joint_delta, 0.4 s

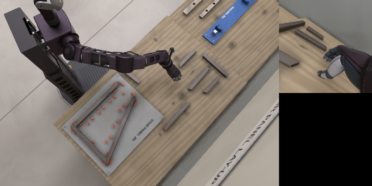R joints -57 134 16 81 -104 48 -62, 552 -472 919, 17 2 -99, 27 -96 2, 41, tips 13 13 104, 18 66 105, 3 66 105, -11 66 102, -23 68 92. Torso joints 632. Base. Camera 127 -796 2347, 12 22 -97, 88 -47 0

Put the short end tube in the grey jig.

R505496498505496500502499t500500500i500500500m500499499r500500500l500500500 B586532529
